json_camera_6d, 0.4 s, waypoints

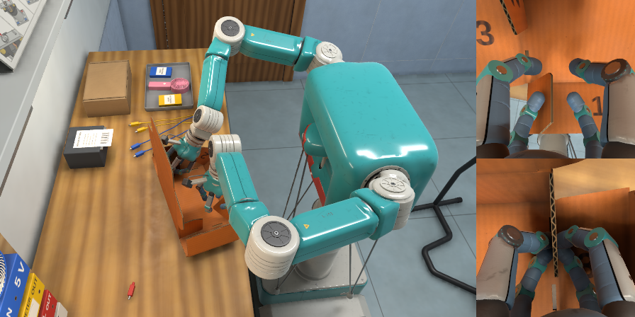R -203 33 1203, -55 68 49, 30 -39 87, 3, tips 0 -8 118, 8 0 118, 0 8 118, -9 0 119. L -68 122 1078, -17 69 71, -91 -39 16, 39, tips 0 27 123, 27 0 123, 0 -26 123, -27 0 123. Base. Camera 958, 3 -66 -75
{"right": {"position": [-0.203, 0.033, 1.203], "rotation": [-0.783, -0.622, -0.008, 0.297, -0.386, 0.873], "gripper": 0.003, "thumb": [0.000, -0.008, 0.118], "index": [0.008, 0.000, 0.118], "middle": [0.000, 0.008, 0.118], "ring": [-0.009, 0.000, 0.119]}, "left": {"position": [-0.068, 0.122, 1.078], "rotation": [-0.385, 0.616, -0.687, -0.908, -0.386, 0.163], "gripper": 0.039, "thumb": [0.000, 0.027, 0.123], "index": [0.027, 0.000, 0.123], "middle": [0.000, -0.026, 0.123], "ring": [-0.027, 0.000, 0.123]}, "base": [0.000, 0.000, 0.000]}

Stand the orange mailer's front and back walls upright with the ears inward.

{"right": {"position": [-0.203, 0.037, 1.208], "rotation": [-0.786, -0.618, -0.008, 0.298, -0.391, 0.871], "gripper": 0.000, "thumb": [0.000, 0.004, 0.109], "index": [-0.014, 0.000, 0.100], "middle": [0.000, -0.014, 0.100], "ring": [0.015, 0.000, 0.100]}, "left": {"position": [-0.045, 0.155, 1.063], "rotation": [-0.394, 0.666, -0.634, -0.917, -0.333, 0.221], "gripper": 0.026, "thumb": [0.000, 0.019, 0.121], "index": [0.017, 0.000, 0.120], "middle": [0.000, -0.017, 0.120], "ring": [-0.017, 0.000, 0.120]}, "base": [0.000, 0.000, 0.000]}
